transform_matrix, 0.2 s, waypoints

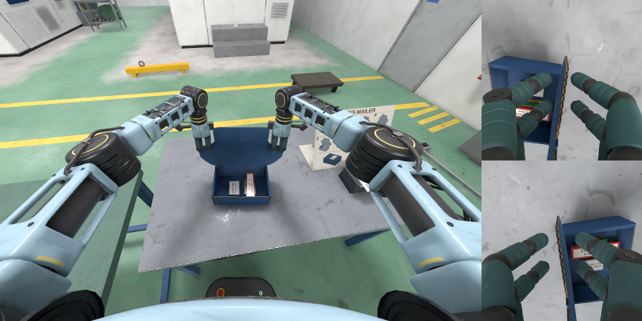R 619 -155 214, -2 0 -100, -99 14 2, 28, tips 19 -22 131, 19 23 131, -19 23 131, -19 -23 131. L 617 153 213, -3 1 -100, 99 15 -3, 20, tips 19 17 131, 19 -19 131, -19 -19 131, -19 19 131. Base. Head 0 50. Camera 134 0 705, 64 0 -77, 0 -100 0
right matrix: -0.136 -0.990 -0.023 0.619 -0.991 0.137 0.000 -0.155 0.003 0.023 -1.000 0.214; gripper: 0.028; thumb: 0.019 -0.022 0.131; index: 0.019 0.023 0.131; middle: -0.019 0.023 0.131; ring: -0.019 -0.023 0.131
left matrix: -0.147 0.989 -0.026 0.617 0.989 0.147 0.006 0.153 0.010 -0.025 -1.000 0.213; gripper: 0.020; thumb: 0.019 0.017 0.131; index: 0.019 -0.019 0.131; middle: -0.019 -0.019 0.131; ring: -0.019 0.019 0.131
base: 0.000 0.000 0.000
head: 0.001 0.872

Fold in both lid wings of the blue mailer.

right matrix: -0.136 -0.990 -0.027 0.619 -0.991 0.136 0.000 -0.155 0.003 0.027 -1.000 0.211; gripper: 0.012; thumb: 0.019 -0.014 0.131; index: 0.019 0.013 0.131; middle: -0.019 0.015 0.131; ring: -0.019 -0.015 0.131
left matrix: -0.148 0.989 -0.025 0.617 0.989 0.148 0.007 0.153 0.010 -0.024 -1.000 0.210; gripper: 0.004; thumb: 0.019 0.008 0.131; index: 0.019 -0.011 0.131; middle: -0.019 -0.011 0.131; ring: -0.019 0.011 0.131
